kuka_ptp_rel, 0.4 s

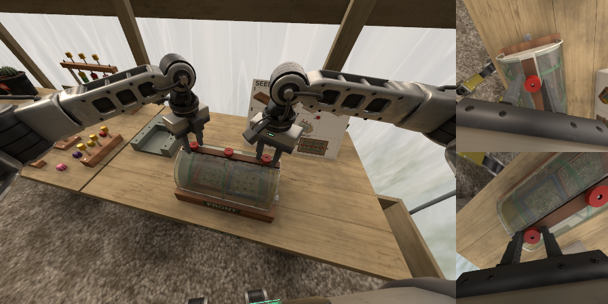R joints 84 43 -83 116 -93 95 -65, 386 -146 205, 0 -1 -100, 67 74 0, 36. L joints 82 22 -79 90 -98 98 109, 461 61 205, 0 0 -100, 67 -74 0, 36. Torso joints 474. Base. Head -6 47. Camera 119 -8 532, 68 -7 -73, -10 -99 0

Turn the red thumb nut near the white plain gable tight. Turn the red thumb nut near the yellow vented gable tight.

R: PTP_REL {A1 1.08, A2 0.09, A3 -1.21, A4 -0.36, A5 0.88, A6 -0.75, A7 -48.75}
L: PTP_REL {A1 0.03, A2 -0.03, A3 0.00, A4 -0.06, A5 0.00, A6 0.01, A7 0.60}
